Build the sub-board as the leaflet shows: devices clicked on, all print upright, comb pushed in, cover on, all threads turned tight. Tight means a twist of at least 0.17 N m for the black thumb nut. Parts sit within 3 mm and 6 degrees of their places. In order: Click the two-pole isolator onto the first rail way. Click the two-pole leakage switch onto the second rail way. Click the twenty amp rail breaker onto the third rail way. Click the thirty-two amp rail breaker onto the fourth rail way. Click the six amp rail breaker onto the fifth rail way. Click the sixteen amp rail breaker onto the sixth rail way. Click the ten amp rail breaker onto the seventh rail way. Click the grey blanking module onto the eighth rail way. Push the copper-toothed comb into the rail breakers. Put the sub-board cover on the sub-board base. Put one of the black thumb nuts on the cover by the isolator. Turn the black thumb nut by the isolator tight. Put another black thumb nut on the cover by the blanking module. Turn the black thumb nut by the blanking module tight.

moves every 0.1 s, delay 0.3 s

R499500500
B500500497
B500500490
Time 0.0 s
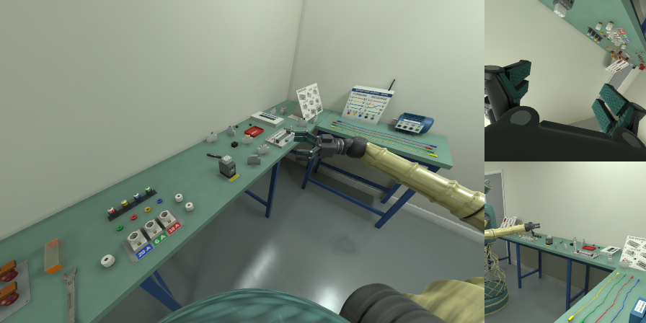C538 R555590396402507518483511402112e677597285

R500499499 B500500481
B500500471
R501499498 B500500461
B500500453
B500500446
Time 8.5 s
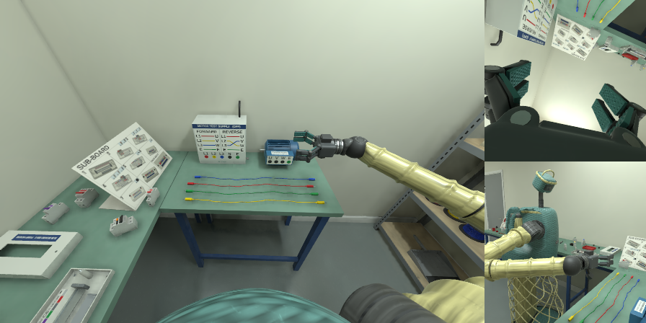C538 R554591397402507517483511402112e678596281

R497499499 B500501579
B500501581
B500501582
B500501583
B500501584
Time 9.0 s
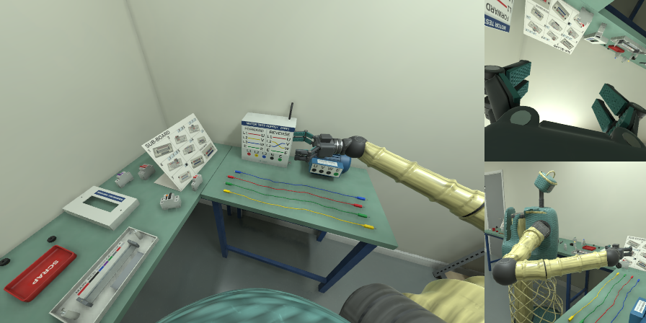C538 R553591396402507517483511402112e677596280

B500501584
R497500499 B500501583
B500501581
B500501580
B500501578
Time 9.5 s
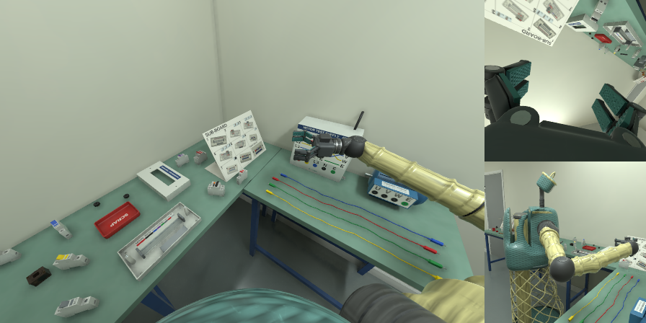C538 R552591396402507517483511402112e676595280

B499501575
B499501571
B500501566
R501500499 B500501562
B499501557
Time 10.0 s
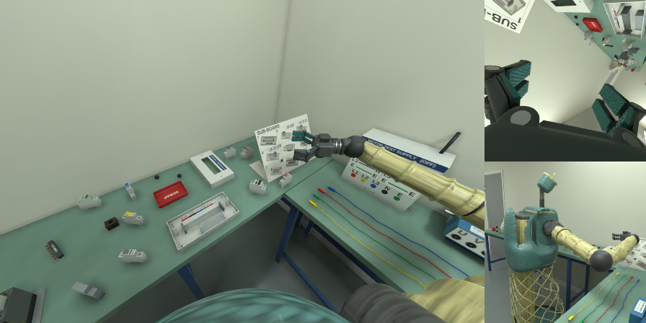C538 R552591396402507517484511402112e676595281

B499501552
B500501546
R503500501 B500501540
B499501534
R499499498 B499501527
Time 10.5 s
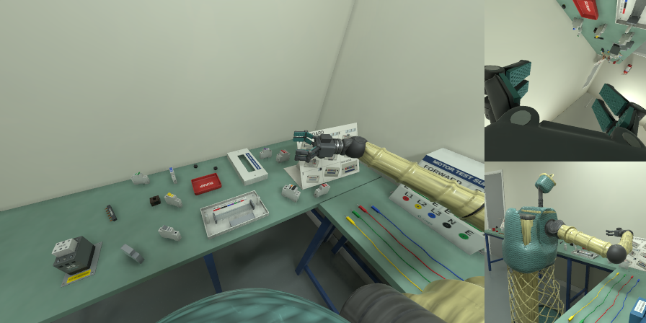C537 R554590396402507517484511402112e678596283

B500501521
B500501514
R501500500
hold
hold
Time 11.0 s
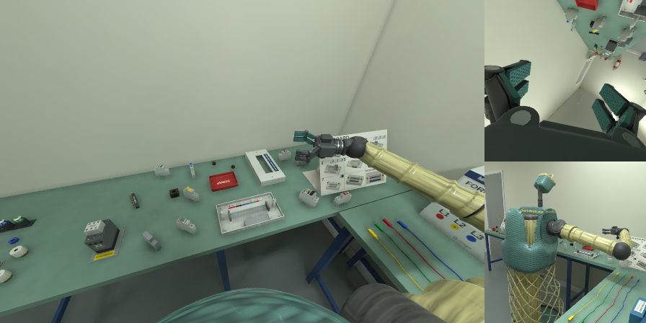C538 R555590396402507517483511402112e677596285

R498499500
hold
hold
hold
hold
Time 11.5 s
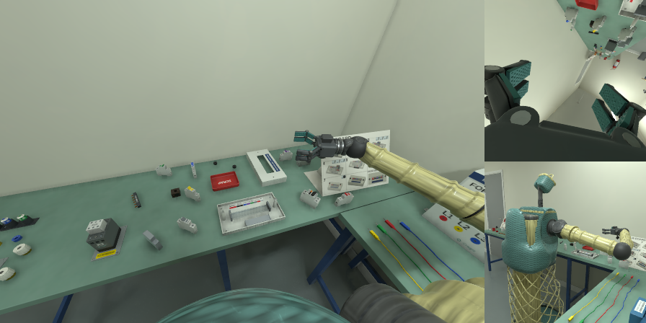C538 R555591396402507518483511402112e676597285

hold
hold
R500497502501500498460 B500500500
R500494506502500495460
R501495514505500488460
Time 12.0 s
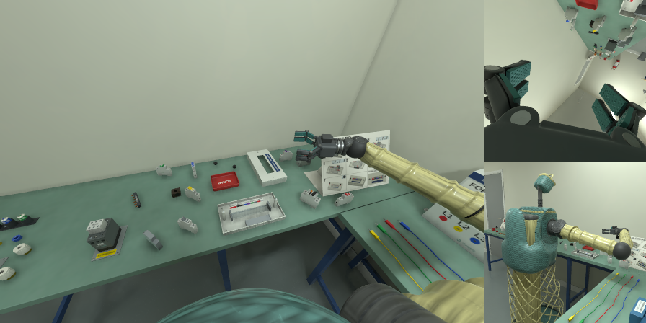C538 R555590396402507518483511402112e677597285

R502499523508500482476
R503501531511499475500
R505502537512499470500
R507501541513497468500
R508501542514494467500
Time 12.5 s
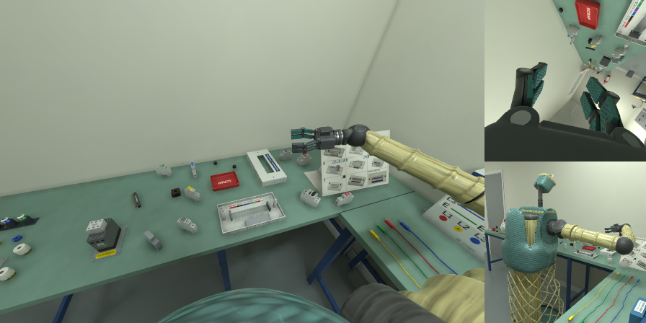C538 R556589404405525519487524404072e676589291

R510501545514491465500
R513501547515488465500
R517501551516483466500
R521503553515478466500
R525510553512472466500
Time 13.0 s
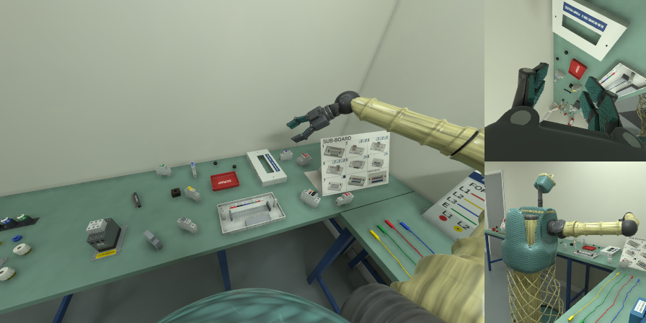C538 R561590428432570522521547414068e667563312

R528519550508468468500
R529528542503467474500e459487541
R528535532498468480500e463500538
R528538522493470484500e464505536
R527537516489472486500e462507535
